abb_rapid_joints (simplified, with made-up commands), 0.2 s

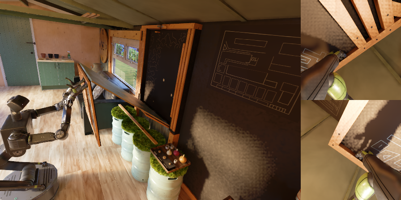R joints 91 13 -43 87 -46 -45 -107, 516 -116 1336, -10 -4 99, 100 0 10, 96, tips 15 -36 106, 21 129 107, 4 132 107, -13 130 104, -30 124 85. L joints 94 14 -47 86 -44 -47 -105, 517 106 1337, -8 3 100, -100 1 -8, 96, tips 15 36 106, 21 -130 107, 4 -131 108, -13 -131 105, -31 -125 83. Torso joints 140. Base. Camera 401 -1579 1761, 49 79 -37, 87 -49 11
T_ROB_R: MoveAbsJ [91.3,12.9,-42.8,86.6,-45.9,-45.0,-106.8], v10, fine, tool0;
T_ROB_R: g_MoveTo 96.0;
T_ROB_R: Set_thumb [14.9,-36.2,106.4];
T_ROB_R: Set_index [21.1,129.4,107.0];
T_ROB_R: Set_middle [3.9,132.1,107.5];
T_ROB_R: Set_ring [-12.6,130.5,104.1];
T_ROB_R: Set_little [-30.3,123.9,84.9];
T_ROB_L: MoveAbsJ [93.8,14.2,-47.0,86.2,-43.8,-47.0,-104.8], v10, fine, tool0;
T_ROB_L: g_MoveTo 96.0;
T_ROB_L: Set_thumb [15.0,36.4,105.8];
T_ROB_L: Set_index [20.7,-129.9,107.1];
T_ROB_L: Set_middle [3.8,-131.4,107.8];
T_ROB_L: Set_ring [-12.6,-130.6,104.6];
T_ROB_L: Set_little [-30.8,-125.4,82.7];
Set_torso [139.5];
Set_base [0.0,0.0,0.0];

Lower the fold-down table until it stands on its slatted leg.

T_ROB_R: MoveAbsJ [91.0,11.5,-41.4,83.3,-54.6,-42.6,-99.5], v80, fine, tool0;
T_ROB_R: Set_thumb [15.4,-36.2,106.3];
T_ROB_R: Set_middle [3.7,127.5,112.1];
T_ROB_R: Set_ring [-12.6,130.7,104.0];
T_ROB_R: Set_little [-30.6,124.3,84.5];
T_ROB_L: MoveAbsJ [93.9,12.5,-45.6,82.3,-52.8,-44.5,-97.3], v80, fine, tool0;
T_ROB_L: Set_thumb [15.1,36.3,106.4];
T_ROB_L: Set_index [20.6,-129.7,107.2];
T_ROB_L: Set_middle [4.5,-110.4,116.9];
T_ROB_L: Set_ring [-12.5,-130.7,104.5];
T_ROB_L: Set_little [-30.6,-124.8,83.3];
Set_torso [140.6];
Set_base [-0.2,0.0,0.0];
